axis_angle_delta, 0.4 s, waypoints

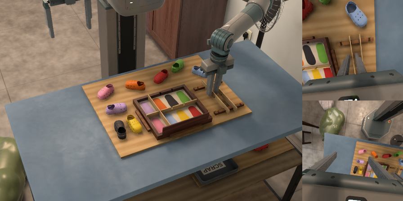R 389 -437 329, 0 0 -100, 0 100 0, 128. L 632 67 32, 0 0 -100, 3 100 0, 22. Base. Camera 1600 -783 1118, -64 37 -68, 47 88 4

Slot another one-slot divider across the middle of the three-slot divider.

right position: 0.0 0.0 0.0
left position: 0.0 0.0 -0.3; rotation: -0.13 -0.99 -0.05 0.1
base: 0.0 0.0 0.0
